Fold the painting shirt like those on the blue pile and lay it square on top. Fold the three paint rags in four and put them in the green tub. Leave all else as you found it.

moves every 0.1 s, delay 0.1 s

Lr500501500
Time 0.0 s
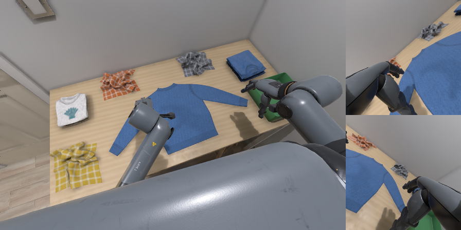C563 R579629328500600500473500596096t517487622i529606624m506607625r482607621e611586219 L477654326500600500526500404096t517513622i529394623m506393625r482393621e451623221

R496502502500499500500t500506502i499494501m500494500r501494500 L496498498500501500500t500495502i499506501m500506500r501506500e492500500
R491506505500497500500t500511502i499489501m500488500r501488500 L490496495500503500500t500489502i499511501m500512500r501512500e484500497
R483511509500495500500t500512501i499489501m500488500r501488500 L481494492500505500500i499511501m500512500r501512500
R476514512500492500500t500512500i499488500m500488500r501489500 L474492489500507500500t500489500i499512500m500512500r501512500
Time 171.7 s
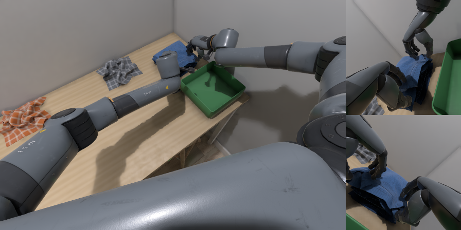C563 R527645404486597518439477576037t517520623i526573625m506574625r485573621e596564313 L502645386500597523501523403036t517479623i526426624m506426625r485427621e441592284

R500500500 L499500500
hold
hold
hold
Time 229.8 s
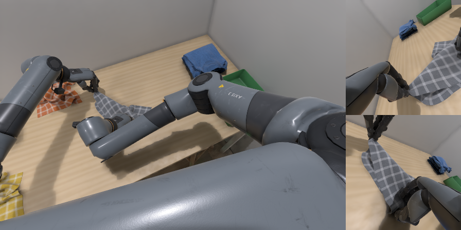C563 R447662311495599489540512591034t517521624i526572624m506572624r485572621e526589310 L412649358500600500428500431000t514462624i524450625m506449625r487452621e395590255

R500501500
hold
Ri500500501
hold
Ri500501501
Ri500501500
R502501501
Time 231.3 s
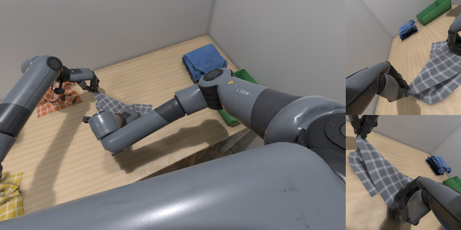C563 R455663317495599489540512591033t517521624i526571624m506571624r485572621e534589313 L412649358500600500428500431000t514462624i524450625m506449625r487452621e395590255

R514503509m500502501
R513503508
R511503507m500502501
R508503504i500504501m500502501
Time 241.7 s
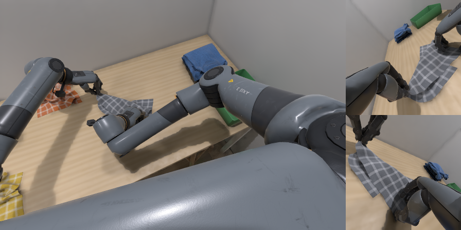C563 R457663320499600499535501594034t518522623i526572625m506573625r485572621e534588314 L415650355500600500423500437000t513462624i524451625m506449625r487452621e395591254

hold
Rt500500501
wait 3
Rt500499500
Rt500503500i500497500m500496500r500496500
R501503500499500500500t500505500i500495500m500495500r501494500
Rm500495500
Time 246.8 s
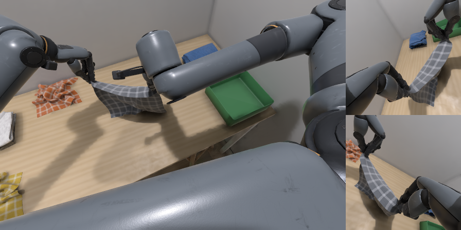C563 R487605329499600490472509596000t517539623i523547624m506551624r487548621e586551321 L433604338499600490454491411000t513461624i524451624m506448625r487452621e384580244

R518484505497489500500e525543479 L519483487498490500500
R518487506497489499500e516557478 L518486487498491500500
R518489508498490499500e514544479 L517488487497490500500
R517489508498489499500e513518484 L517488487497489500500
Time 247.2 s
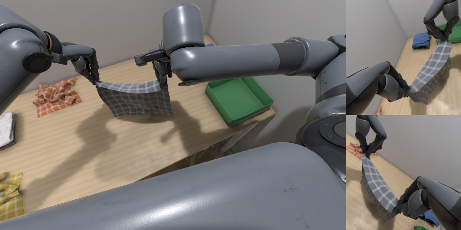C563 R495598332501599487457512590000t517539623i523547624m506551624r487548621e595569312 L441598332501599487468488406000t513461624i524451624m506448625r487452621e384579246

R516489507497489499500e514499489 L518488487498489499500
R516489507497489499500 L519489486498489499500
R515490506498489500500 L519490486497489500500
R514491506498489500500 L518491487497489500500
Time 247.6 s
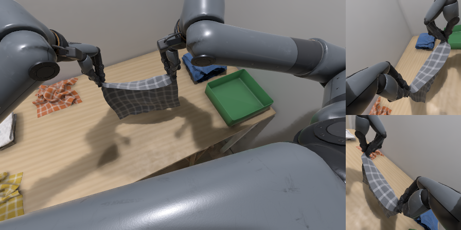C563 R501595335504599484445515582000t517539623i523547624m506551624r487548621e600568308 L448594327504599485483486403000t513461624i524451624m506448625r487452621e385579248

R512493506498490500500 L517493488497490499500
R511494506498491499500 L516495489498491499500
R509495506498492499500 L514496490498492500500
R507497504498493500500 L512497491498493500500
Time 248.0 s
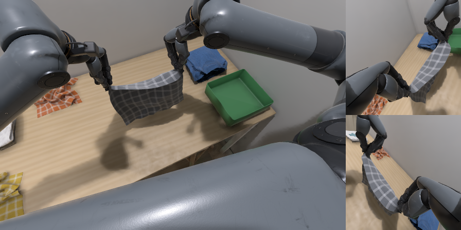C563 R507592337508598482432518571000t517539623i523547624m506551624r487548621e605563305 L456591321508598482498482402000t513461624i524451624m506448625r487452621e387579254

R506498503498494500500 L509498493499494500500
R505499503499496500500 L507498495499496500500
R502499502500498500500 L505499497499498500500
hold
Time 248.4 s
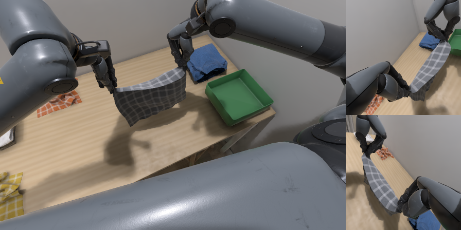C563 R509591339509598481428519566000t517539623i523547624m506551624r487548621e606562304 L459590319509598481505481402000t513461624i524451624m506448625r487452621e388580257

hold
hold
hold
hold
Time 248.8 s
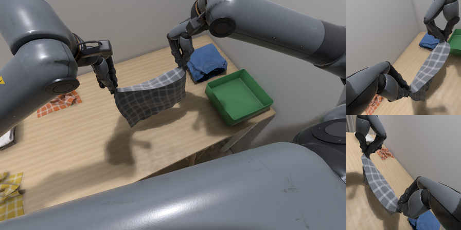C563 R509591339509598481428519566000t517539623i523547624m506551624r487548621e606562304 L459590319509598481505480402000t513461624i524451624m506448625r487452621e389580257

hold
hold
hold
hold
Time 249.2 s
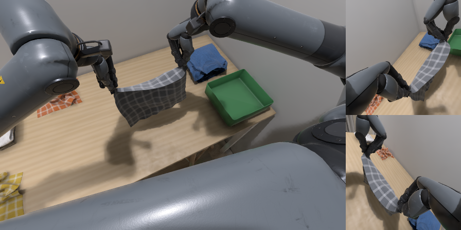C563 R509591339509598481428519566000t517539623i523547624m506551624r487548621e606562304 L459590319509598481505480402000t513461624i524451624m506448625r487452621e389580257

hold
R500504500 L499502499
R501509500 L499505499
R501514500 L498508500
R500517501 L497509500
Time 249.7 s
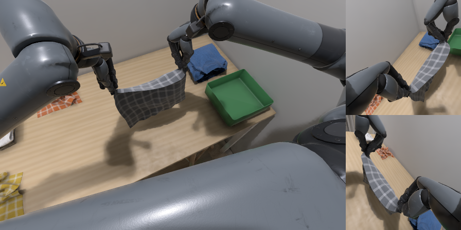C563 R509594339509598481428519566000t517539623i523547624m506551624r487548621e606563303 L459592319509598481505481402000t513461624i524451624m506448625r487452621e388580256

R499520503500499500500 L496511500
R499521504 L496512501
R498520505500500499500 L495513503
R498518506 L495513505
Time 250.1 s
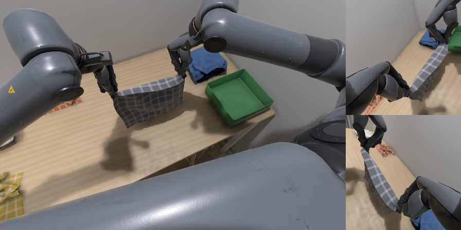C563 R509603340509598481427520566000t517539623i523547624m506551624r487548621e606567302 L457597319509598481505480402000t513461624i524451624m506448625r487452621e387582252

R497515509 L494512508
R495513512499500500500 L492511512499499499500
R493511516498500499500 L491510515
R492510518 L491510518499500499500
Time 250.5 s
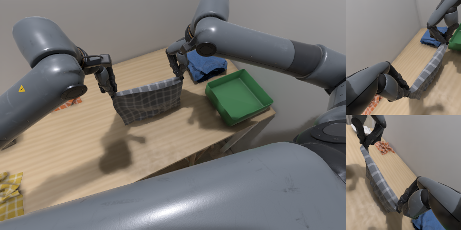C563 R506609345510597479428522566000t517539623i523547624m506551624r487548621e602571305 L454602324510597480505479402000t513461624i524451624m506448625r487452621e387583251

R493510518 L491511519499500499500
R494510517500500500500 L491512518499500499500
R494510515 L492512516
R494511513500500500500 L492513515
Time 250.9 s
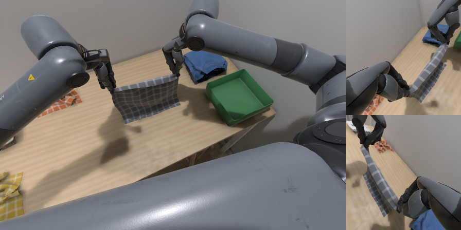C563 R504613352510597478428523565000t517539623i523547624m506551624r487548621e598573307 L451607331511597478505477403000t513461624i524451624m506448625r487452621e388583252

R494512513 L492514515
R494512513 L492514516
R495512512 L492514516
R495512512 L493515515
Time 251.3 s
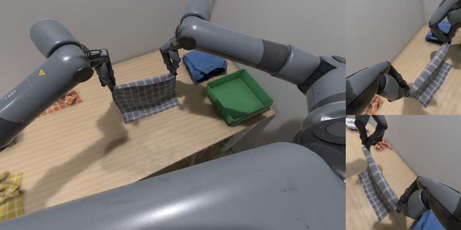C563 R501619358510597478428523565000t517539623i523547624m506551624r487548621e593576310 L447613339511597478505477403000t513461624i524451624m506448625r487452621e390584254

R495513512 L493515514
R495513512501500500500 L493515514501500501500
R495513512502500500500 L493515514
R494514512 L493515513502500501500
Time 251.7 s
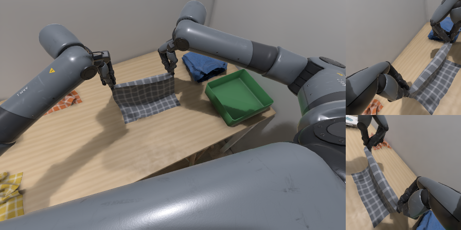C563 R499623363510597478428522565000t517539623i523547624m506551624r487548621e589578312 L444619344510597478505478403000t513461624i524451624m506448625r487452621e391585256

R495514512502500501500 L494514512503500501500
R495514511503500501500 L494515512503500501500
R496514510503500501500 L495515511502500501500
R495513510502499501500 L495514510502500501500
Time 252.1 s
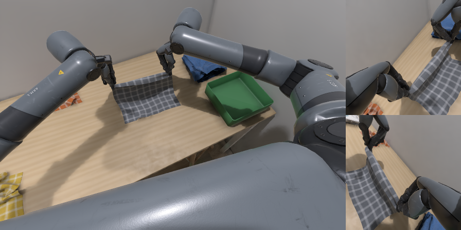C563 R496631368509598481427519566000t517539623i523547624m506551624r487548621e585581313 L441627350509598481505481402000t513461624i524451624m506448625r487452621e393587257

R496511509502500501500 L496511509502500501500
R496509507502500501500 L496510507502500501500
R498508505 L497507505
R499505504501500500500 L498506503
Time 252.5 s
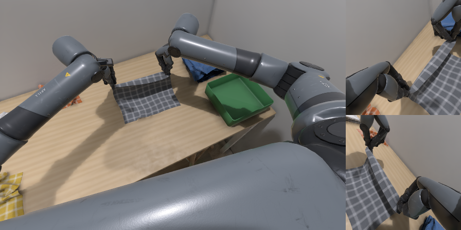C563 R494635372508598483427517566000t517539623i523547624m506551624r487548621e582583313 L440631354508598484505483402000t513461624i524451624m506448625r487452621e394588257

R499502502
L500501501
R500500500
hold
hold
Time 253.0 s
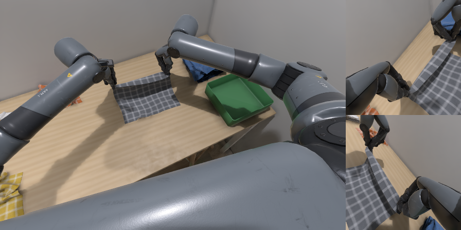C563 R494636372508598484427517566000t517539623i523547624m506551624r487548621e582583313 L440632354508598484505483402000t513461624i524451624m506448625r487452621e395589258

hold
R501501498501500501500 L500500498502500501500
R502502496503500502500 L501501495503500501500
R503503494504500502500 L503503492504500502500
R504504492505500502500 L505504490505500502500
